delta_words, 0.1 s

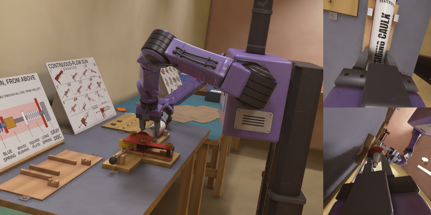R 46 442 1748, -10 15 -98, 62 -76 -18, 27. L 6 440 1582, 12 91 40, 96 0 -28, 48. Base. Camera 492, 2 21 98, 99 -12 0

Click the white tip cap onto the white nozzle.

R left 11 up 20 away 20 tipaway 4 ccw 1 L right 0 tipaway 0 close 4 B500500500
